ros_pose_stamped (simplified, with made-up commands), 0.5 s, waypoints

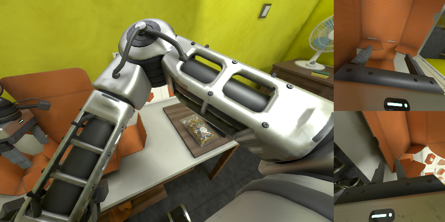R 309 86 80, 67 -7 -74, 72 -18 67, 30. L 463 254 102, -22 1 -98, -98 5 22, 92. Base. Head -26 42. Camera 114 -37 441, 67 -32 -67, -43 -90 0
right_pose: {position: {x: 0.3094, y: 0.0862, z: 0.0801}, orientation: {x: 0.725, y: 0.588, z: 0.253, w: 0.254}}
right_gripper: {position: 0.0296}
left_pose: {position: {x: 0.4633, y: 0.2539, z: 0.1021}, orientation: {x: 0.686, y: -0.720, z: -0.078, w: 0.075}}
left_gripper: {position: 0.0919}
base: {forward: 0.0000, left: 0.0000, turn_left: 0.000}
head: {pan: -0.448, tilt: 0.733}

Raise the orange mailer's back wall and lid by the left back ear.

right_pose: {position: {x: 0.3476, y: 0.0836, z: 0.0376}, orientation: {x: 0.666, y: 0.642, z: 0.265, w: 0.273}}
left_pose: {position: {x: 0.4608, y: 0.2551, z: 0.0940}, orientation: {x: 0.684, y: -0.718, z: -0.090, w: 0.086}}
left_gripper: {position: 0.0922}
